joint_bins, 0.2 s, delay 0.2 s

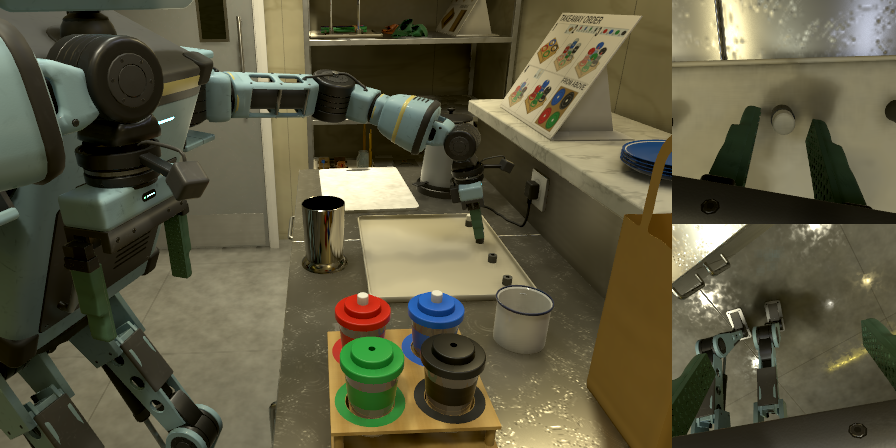R joints 138 61 -92 135 -70 94 -105, 339 -242 255, 0 0 -100, 0 -100 0, 110. L joints 109 54 -104 58 95 -58 10, 626 519 38, 25 2 -97, 9 -100 0, 36. Torso joints 423. Base. Camera 662 -598 517, -30 87 -40, 95 32 -1

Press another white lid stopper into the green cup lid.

128 128 128 128 128 128 128 255 128 128 128 128 128 128 128 23 128 128 128 128
